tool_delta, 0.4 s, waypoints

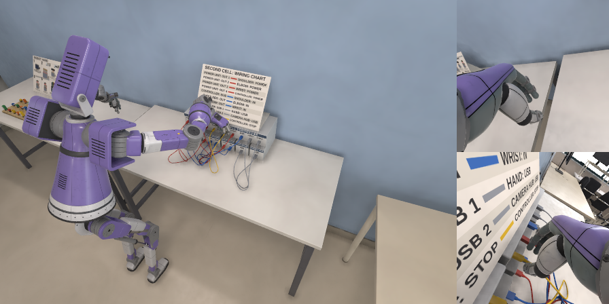R -60 969 1183, 5 99 9, 89 0 -45, 25, tips 15 27 124, 24 67 125, 6 67 125, -10 40 66. L -725 921 1368, 9 100 4, 22 2 -98, 25, tips 15 -27 125, 23 -67 126, 6 -67 125, -10 -40 66. Base. Camera 1113, -2 69 72, 100 3 0

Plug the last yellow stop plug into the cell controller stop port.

R402470440505501449499t500499500i500500500m500500500r500501500 L500500500500500500501t500501500r500500500 B500500500
